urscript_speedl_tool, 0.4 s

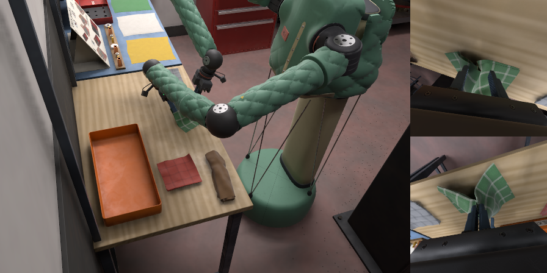R 9 1067 1283, -33 94 -10, 29 0 -96, 4. L -90 1103 1253, 42 90 -12, -22 23 95, 46. Base. Camera 2011, 4 72 70, 100 -5 0

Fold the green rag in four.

speedl(in_tool([0.000, 0.000, 0.000, 0.00, 0.00, 0.00]), a=5) # right
rq_move(255) # right
speedl(in_tool([0.001, 0.001, 0.012, 0.00, 0.00, 0.00]), a=5) # left
rq_move(149) # left
set_base([0.000, 0.000, 0.000])
